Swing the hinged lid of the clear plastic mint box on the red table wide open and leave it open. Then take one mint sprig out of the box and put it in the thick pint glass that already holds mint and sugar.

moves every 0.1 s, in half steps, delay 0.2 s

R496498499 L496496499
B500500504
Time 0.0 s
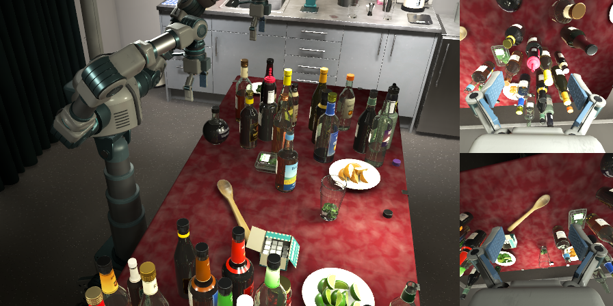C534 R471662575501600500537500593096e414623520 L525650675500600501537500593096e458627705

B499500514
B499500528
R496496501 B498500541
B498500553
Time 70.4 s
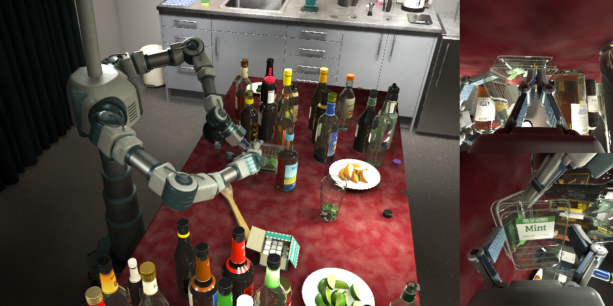C534 R527745608523544587511410543096e463701503 L522756623569571483525500597001e458672692

R498486498450500514500e540400550 L497500503
R500484498449500512500e536416559 L497500503e502506498
R500486500449500512500 L498502500e503506493
R499488504450500514500
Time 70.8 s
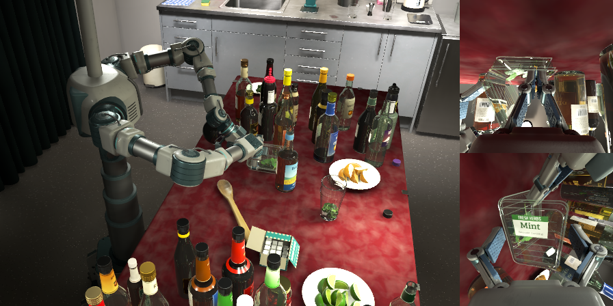C534 R527743608517572567518431570096e470680512 L523756623569571483525500597001e458672693

R499490506450500514500
R498496502452500513500 L497500503
R497494497453500511500 L497500503
R494496493457500510500
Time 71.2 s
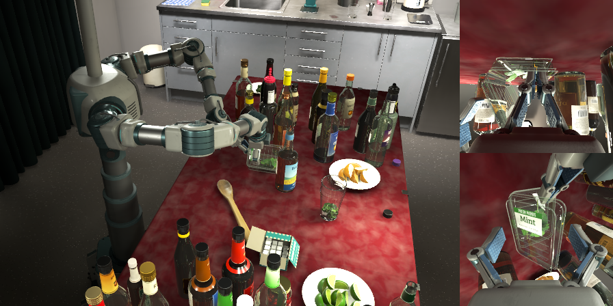C534 R527742608509593536523462590096e476669528 L523757623569570483525500597001e458672692

R492488481463500508500
R488476464469500509500 L498500500
R486470450479500505500
R483476442488500503500
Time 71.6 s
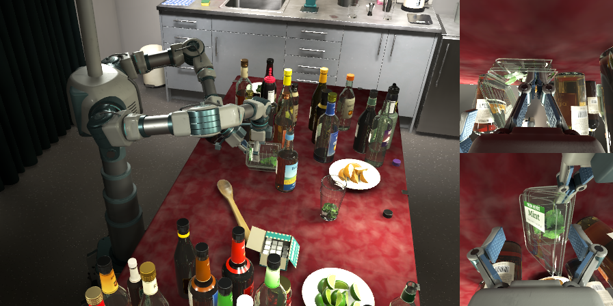C534 R527740605502600507525492596096e478664538 L523757623569571483525500597001e458673692

R483486444
R484494448e487496462 L498498500
R486498458e489496472
R490498474
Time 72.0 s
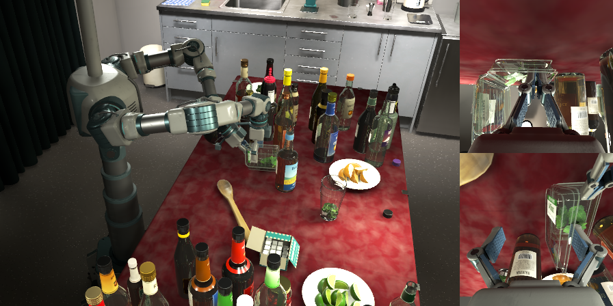C534 R524737593500600500525500597096e475661530 L523757623569571483525500597001e458673692

R494492491
R498482509 L495492503
R501466520 L487482505
R501450524 L479466505
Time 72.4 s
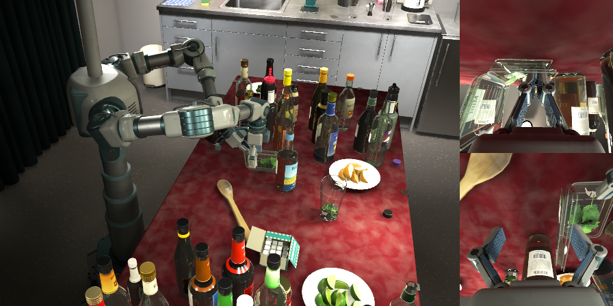C534 R522736587500600500525500597096e473660527 L523757623569571483525500597001e458673692

R500450527500500500490 L468456505
R499464533 L458456504e489464513
R500482545500500500471 L447456500e488466511
R501494559 L433456495e488466509
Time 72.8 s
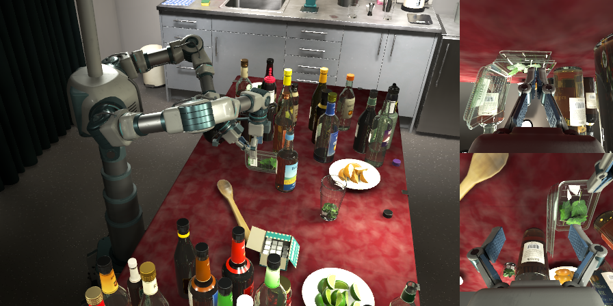C534 R523727593500600500525500597093e474656532 L518750623569570483525500597001e456666695

R503500565500500500475 L423456493e487464505
R503500565 L418456492e487464505
R499510560500498498481 L422460491e488468503
R498524554 L430466491
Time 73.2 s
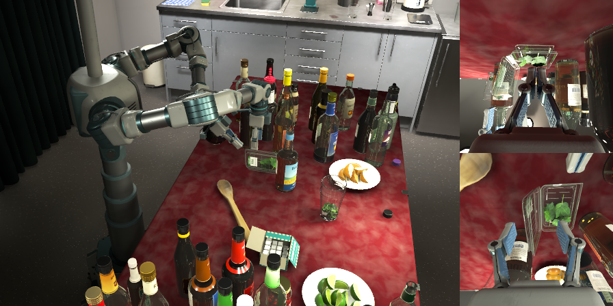C534 R524727605500600500525500597052e477657543 L503741622569570482525500597001e453658698

R498544546500500500491 L447474492
R501562541 L468484495
R502566534502500498496 L483492498
R500556525502500498500e507528531
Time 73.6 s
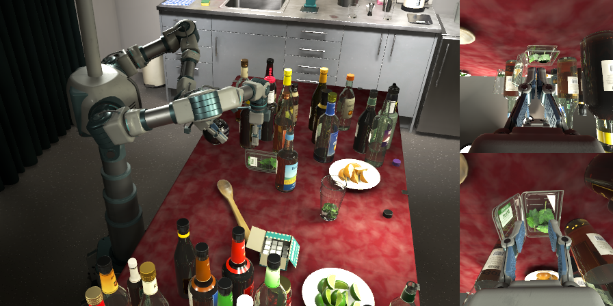C534 R524734616499600499525501597033e480663553 L490735620569570482525500597001e451654697

R497534515e505520521
R495512505 L498498498
hold
hold
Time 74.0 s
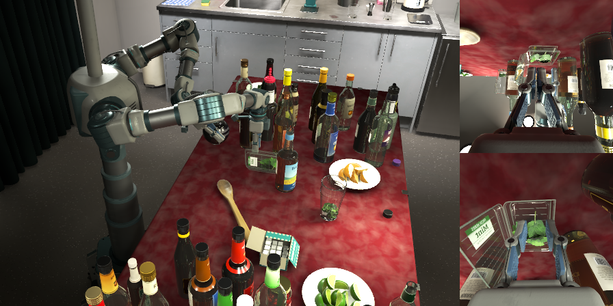C534 R525745621500600500525500597030e481667557 L489735620569570483525500597001e451654697

hold
hold
hold
R498496498
hold
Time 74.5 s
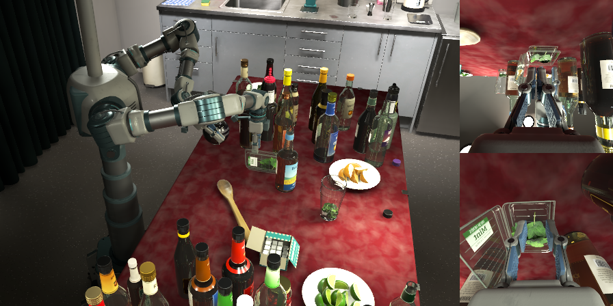C534 R525745621500600500525500597030e481667557 L489735620569570483525500597001e452654697

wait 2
R498512498500508500496
R499528496500516500491
R501538496500520500500
R501538496500518500500
